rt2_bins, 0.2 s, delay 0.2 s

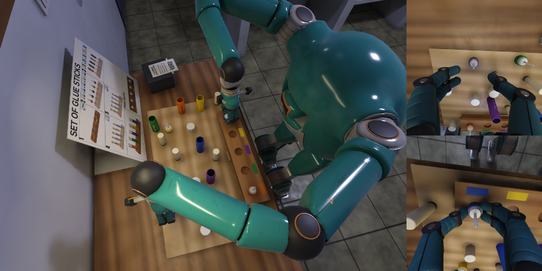R 356 -74 51, -1 1 -100, -18 98 1, 21, tips 0 -20 145, 12 19 146, -12 19 146. L 628 225 111, 1 0 -100, 0 -100 0, 49, tips 0 33 145, 12 -33 147, -12 -32 146. Base. Camera 545 392 780, -9 -48 -87, -98 22 -1

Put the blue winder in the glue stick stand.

0 128 128 128 128 128 128 202 128 125 128 128 131 128 128 131 128 128 128 104 128 128 128 186 128 125 128 128 131 128 128 131 128 128 128 128
